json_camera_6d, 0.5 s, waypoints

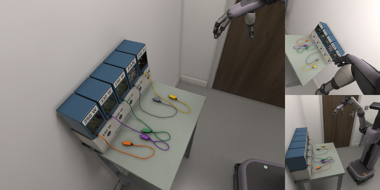R 286 -187 533, 13 63 76, -95 -14 27, 81, tips 13 -10 103, 18 89 104, 3 90 105, -11 90 102. Base. Camera 1579, -13 -63 -77
{"arm": {"position": [0.286, -0.187, 0.533], "rotation": [-0.277, 0.763, -0.584, -0.952, -0.137, 0.273], "gripper": 0.081, "thumb": [0.013, -0.010, 0.103], "index": [0.018, 0.089, 0.104], "middle": [0.003, 0.090, 0.105], "ring": [-0.011, 0.090, 0.102]}, "base": [0.000, 0.000, 0.000]}

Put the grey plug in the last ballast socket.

{"arm": {"position": [0.285, -0.187, 0.533], "rotation": [-0.277, 0.764, -0.583, -0.952, -0.137, 0.274], "gripper": 0.081, "thumb": [0.013, -0.010, 0.103], "index": [0.018, 0.089, 0.104], "middle": [0.003, 0.090, 0.105], "ring": [-0.011, 0.090, 0.102]}, "base": [0.111, 0.066, -0.074]}
